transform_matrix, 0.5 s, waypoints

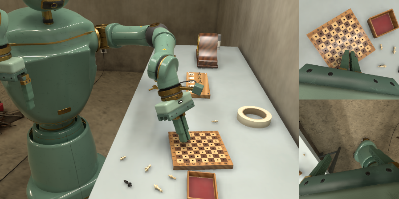R 486 -227 967, 0 0 -100, -77 -64 0, 110. L 764 154 846, 41 7 -91, 16 -99 0, 5. Camera 1190 -291 1283, -71 53 -46, 60 80 -1
right matrix: 0.643 -0.766 -0.001 0.486 -0.766 -0.643 -0.004 -0.227 0.002 0.003 -1.000 0.967; gripper: 0.110
left matrix: 0.900 0.159 0.406 0.764 0.143 -0.987 0.069 0.154 0.412 -0.004 -0.911 0.846; gripper: 0.005

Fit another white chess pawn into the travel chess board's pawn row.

left matrix: 0.900 0.161 0.406 0.766 0.145 -0.987 0.070 0.154 0.412 -0.004 -0.911 0.841; gripper: 0.000
